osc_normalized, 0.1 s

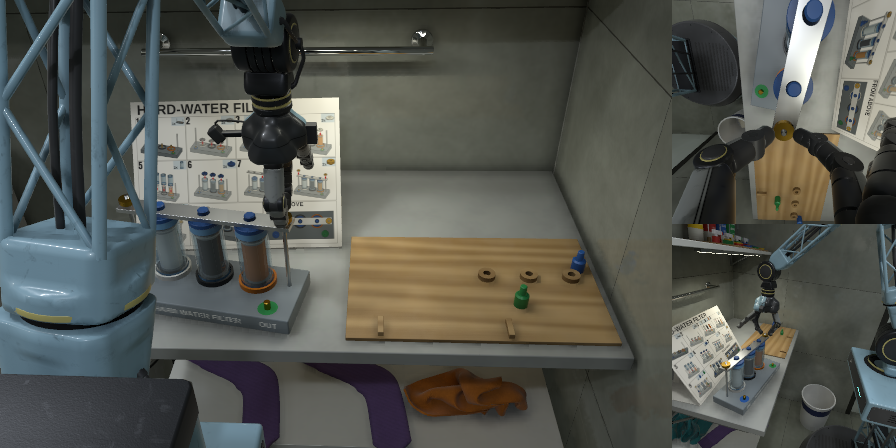R 594 -87 207, 0 -1 -100, 100 -1 0, 24, tips 0 -25 176, 30 125 157, 0 22 178, -30 125 157. Base. Camera -258 -244 780, 81 7 -58, 6 -100 -3

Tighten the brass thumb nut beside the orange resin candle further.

[-0.002, -0.001, 0.001, 0.000, 0.000, 0.000, 0.69, 0.000, 0.000, 0.000, 0.000, 0.000, 0.000, 0.000, 0.000, 0.000, 0.000, 0.000, 0.000, 0.000, 0.000, 0.000]
